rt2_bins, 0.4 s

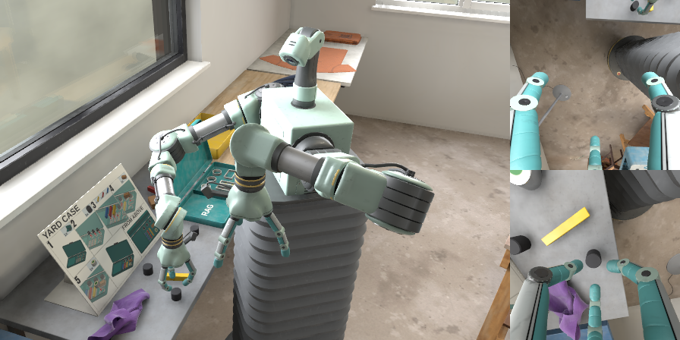R 407 63 75, 0 0 -100, -21 98 0, 41, tips 0 -29 147, 25 14 146, -25 14 146. L 269 365 447, 0 0 -100, 0 -100 0, 142, tips 0 82 147, 71 -41 147, -71 -41 147. Base. Camera 470 1083 1079, -24 -82 -52, -97 26 4

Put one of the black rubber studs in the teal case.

0 128 124 103 128 128 128 180 128 128 128 128 128 128 128 128 128 128 128 128 128 128 128 0 128 128 128 128 128 128 128 128 128 128 128 128
